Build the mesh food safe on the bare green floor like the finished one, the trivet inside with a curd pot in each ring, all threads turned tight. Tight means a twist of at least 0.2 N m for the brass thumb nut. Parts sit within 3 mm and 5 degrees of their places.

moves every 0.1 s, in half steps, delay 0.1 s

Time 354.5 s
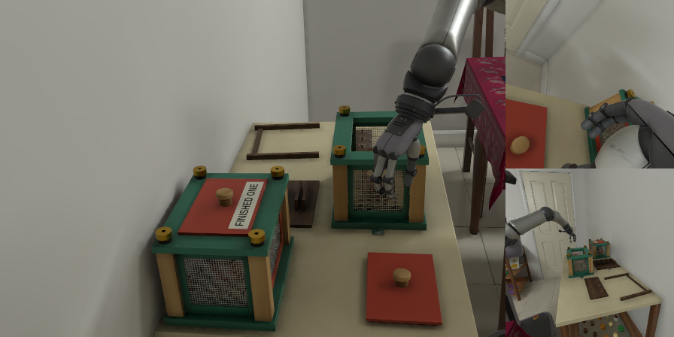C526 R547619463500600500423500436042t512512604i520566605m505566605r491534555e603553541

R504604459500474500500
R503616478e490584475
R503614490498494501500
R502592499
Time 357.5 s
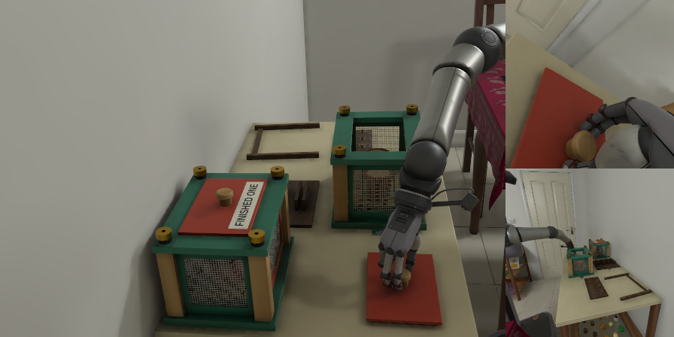C526 R548658456500600501434500425033t512516604i520562605m505562605r491534555e600583531

Rt500504500i500495500m500496500
Rt500504500i500495500m500496500
Rt500504500i500495500m500496500
Rt500502500i501500500m500496500
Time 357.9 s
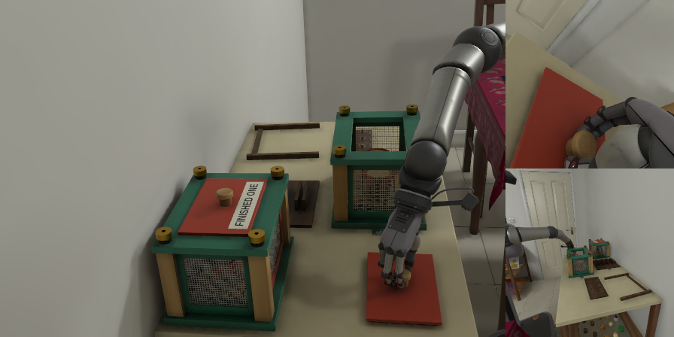C526 R548658457500600501434500425024t513520605i520556605m505557605r491534555e600583531

Rt500499500i500501500m500495500
Rt500503499i500497499m500500499
Rt501509498i499494499m500498499r500500499
Rt501512497i499493498m500497498r500500497
Ri499494499
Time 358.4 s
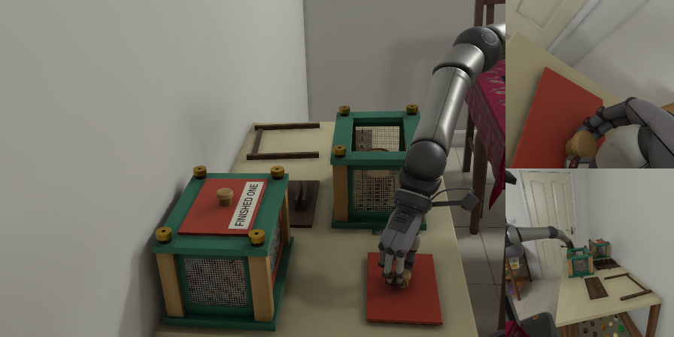C526 R548658457500600501434501425021t513521604i520555605m505555605r491534555e600583531

Rm500496499
Rr500500498
Ri499493498r500500498
Rt501510498r500500498
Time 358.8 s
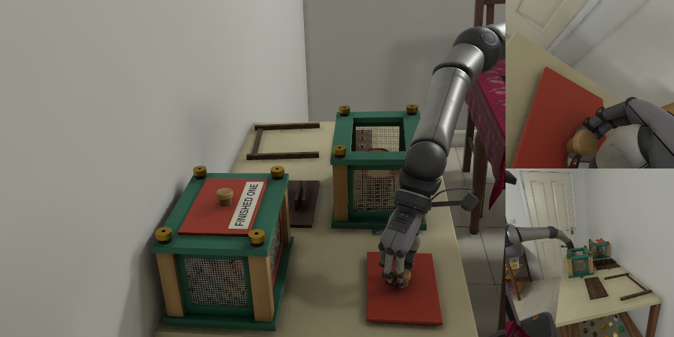C526 R548658457500600501434500425018t513523604i520554606m505554605r491534552e600583531

Rm500496498r500501498
Rr500501498
R500494500t501511497r500501498
R500472500r500501498
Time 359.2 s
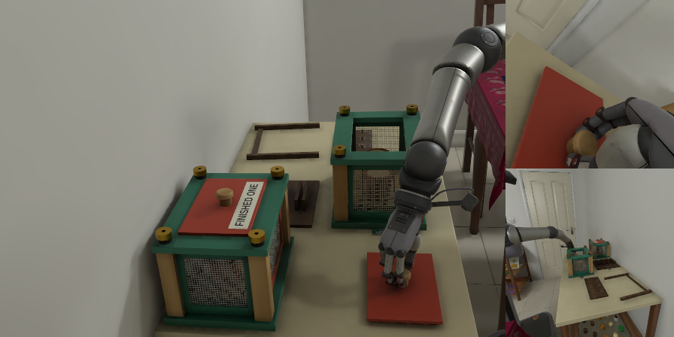C526 R548658457500600501434500425018t513523604i520554605m505554605r491534549e600583531

R500442500t501512497i499493498
R503406500r500501499e493440523
R503378500t501512497m500495499e495428526
R503364500i498492497m500495498
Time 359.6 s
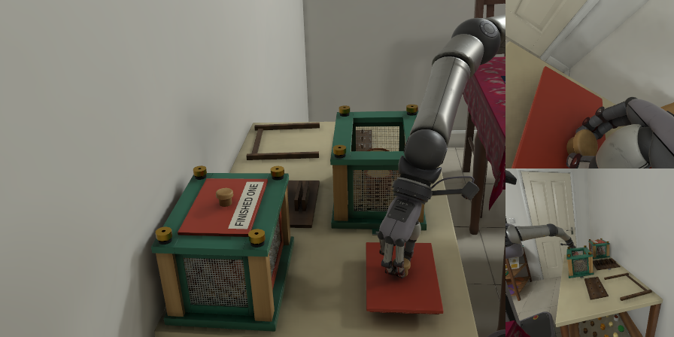C526 R548648456500600501434500425017t512524604i520554605m505554605r491536547e599575534

R501358502t502512497
R503360508
R504364522
R506380551
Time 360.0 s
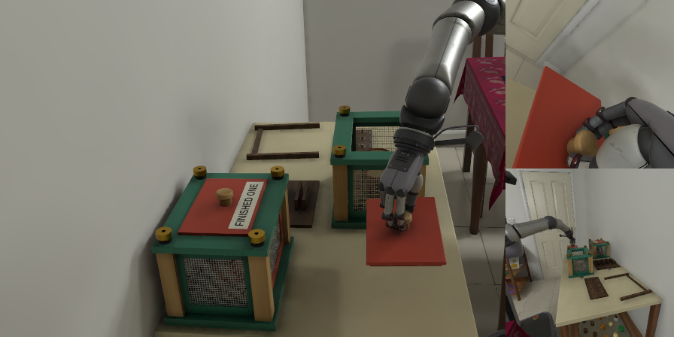C526 R548627457500600501434500425017t513524604i520553605m505553604r491536547e600565537

R508402582e500428591
R508436612
R509464629
R511486638
